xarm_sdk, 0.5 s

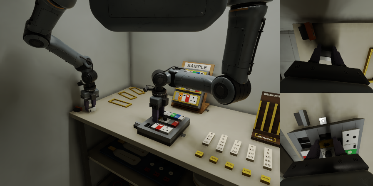R 275 -16 54, 0 0 -100, 87 -50 0, 44. L 434 402 18, 12 13 -98, 75 -66 0, 35. Base. Camera -560 -12 500, 93 10 -35, 10 -99 -1
right.set_servo_cartesian([274.6, -15.8, 53.6, 179.8, 0.0, 60.2])
right.set_gripper_position(395)
left.set_servo_cartesian([433.8, 402.1, 17.8, 179.8, -10.4, 48.9])
left.set_gripper_position(314)
base.move(0.0, 0.0, 0.0)

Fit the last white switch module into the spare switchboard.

right.set_servo_cartesian([274.6, -15.9, 55.6, 179.7, -0.3, 60.3])
right.set_gripper_position(308)
left.set_servo_cartesian([434.0, 403.3, 17.9, 179.8, -10.7, 48.9])
left.set_gripper_position(228)
base.move(-0.2, -0.1, 0.0)
